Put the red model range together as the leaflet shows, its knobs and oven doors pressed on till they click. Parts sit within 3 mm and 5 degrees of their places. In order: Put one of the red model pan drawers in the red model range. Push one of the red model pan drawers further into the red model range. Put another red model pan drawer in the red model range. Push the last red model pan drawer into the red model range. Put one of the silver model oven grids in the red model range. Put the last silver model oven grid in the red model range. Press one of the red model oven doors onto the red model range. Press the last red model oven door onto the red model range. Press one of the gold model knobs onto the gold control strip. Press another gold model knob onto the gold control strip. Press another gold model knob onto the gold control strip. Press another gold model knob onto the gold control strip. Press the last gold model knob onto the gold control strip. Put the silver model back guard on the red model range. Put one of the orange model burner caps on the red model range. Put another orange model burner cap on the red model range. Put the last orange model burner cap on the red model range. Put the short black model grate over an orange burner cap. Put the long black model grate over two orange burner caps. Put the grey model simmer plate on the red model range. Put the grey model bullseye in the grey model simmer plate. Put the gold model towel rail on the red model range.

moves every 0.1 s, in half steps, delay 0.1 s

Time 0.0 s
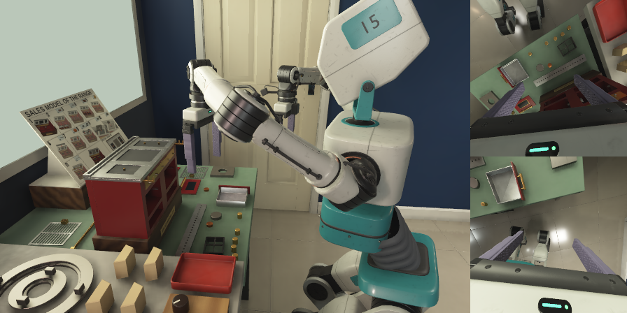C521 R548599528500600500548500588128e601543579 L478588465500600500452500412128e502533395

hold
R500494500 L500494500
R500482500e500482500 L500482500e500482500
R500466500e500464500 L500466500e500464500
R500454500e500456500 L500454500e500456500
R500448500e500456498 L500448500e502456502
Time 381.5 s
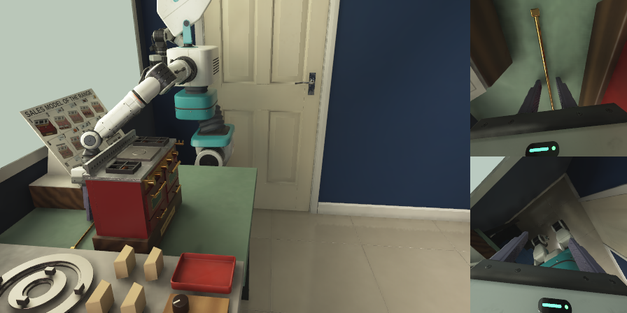C521 R405570691500600500579500561104e411503766 L385641471499597476600499494037e439533518

hold
hold
hold
hold
hold
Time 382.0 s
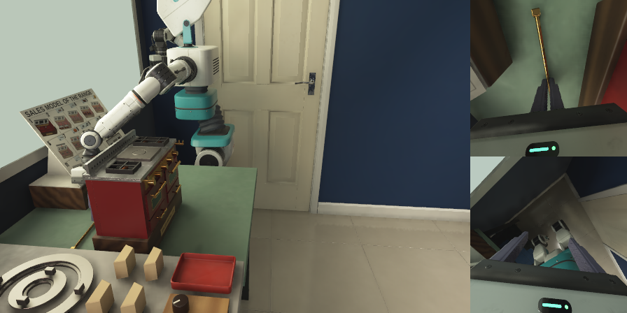C521 R405570691500600500579500561104e411503766 L385641471499597476600499494006e439533518

L500490500
L500480500
L500464500
L498446502
L483420507
L471400514e526490502
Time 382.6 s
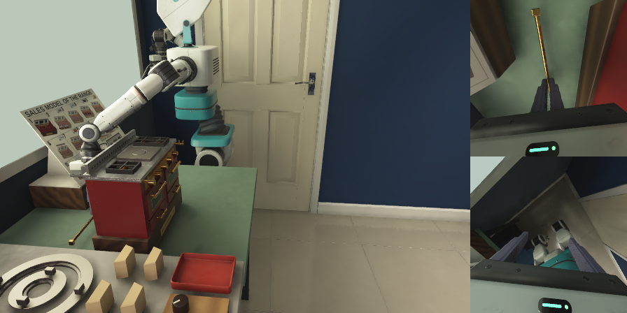C521 R405570691500600500579500561104e411503766 L385633471499597476600499494006e443530518

L473390514500500500500
L479386509
L492384501500502500500
L504384498
L521388491e524492504
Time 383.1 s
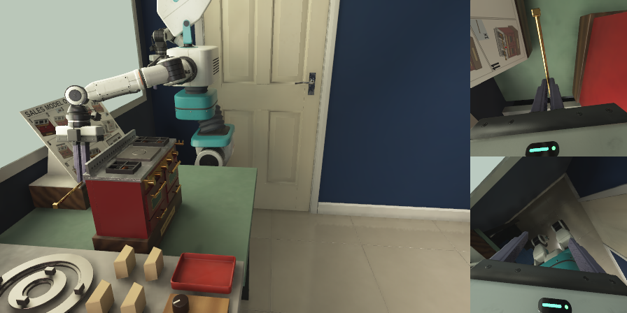C521 R405570691500600500579500561104e411503766 L379603474499597476600500493007e449527518

L533392484500502500500
L550398477
L564408474500502500500
L578420471500502500500
L588430468e545486513
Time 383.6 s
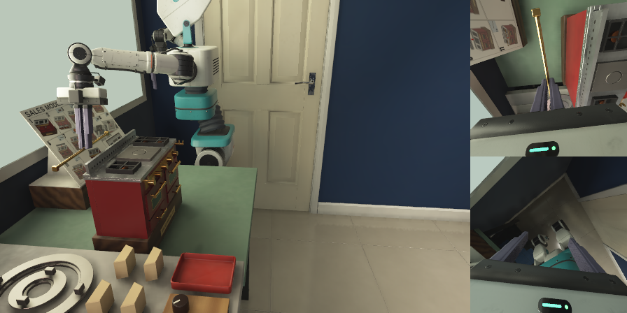C521 R405570691500600500579500561104e411503766 L390574469498597476600500491007e457522520

L596444468500502500500
L602458469
L608472471498502498500
L612484476
L616500482e564512528
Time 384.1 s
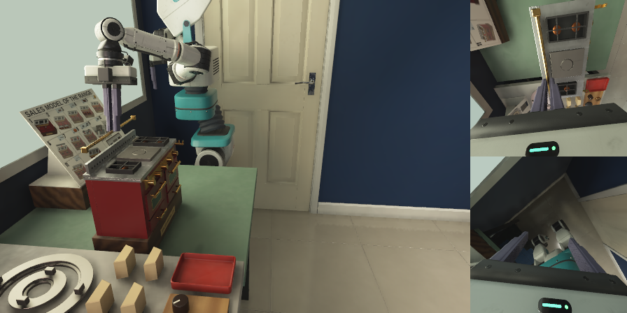C521 R405570691500600500579500561104e411503766 L417560461497597476599500489007e472518525

L615514490500502500500
L610532498
L598544505
L564552506
L528552504
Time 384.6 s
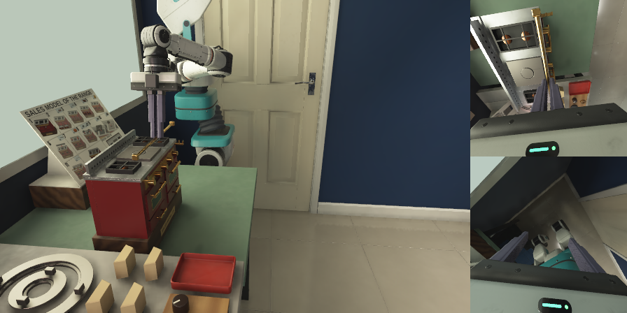C521 R405570691500600500579500561104e411503766 L448566459497597476599500488007e490523535

L506540502
L500522502
L500508500
L500502500
hold
